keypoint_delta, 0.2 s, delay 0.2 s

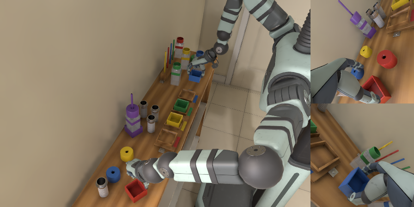R 231 800 1094, 0 100 0, -93 0 36, 53, tips 13 6 104, 20 72 105, 5 72 105, -8 35 48. L -41 806 484, -1 100 0, 63 1 -78, 74, tips 13 4 104, 20 -83 105, 6 -83 105, -8 -34 55. Base. Camera 875, 1 68 73, 100 -2 0

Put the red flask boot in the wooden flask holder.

R459501404488500508516501498t500513499i499492500m500493499r500501499 L490505476498500499501500502t500500500i500499500m500500500r500500500 B500500500
